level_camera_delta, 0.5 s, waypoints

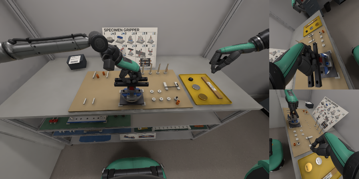R 376 252 348, -23 94 -25, -74 0 67, 0, tips 9 46 124, 21 48 123, 6 44 68, -10 41 60, -21 40 54. L -13 305 318, -1 100 1, -96 -1 -29, 0, tips 17 -36 106, 19 -55 108, 6 -43 71, -10 -40 63, -21 -39 57. Base. Head -3 40. Camera 457, 1 74 67, 100 -1 0

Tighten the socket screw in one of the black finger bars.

R500500500500500500501t502500500i500500500m500499499r500500500l500500500 L502501499499584499501t501496498i500504498m500500500r500500500l500500501 B500500500
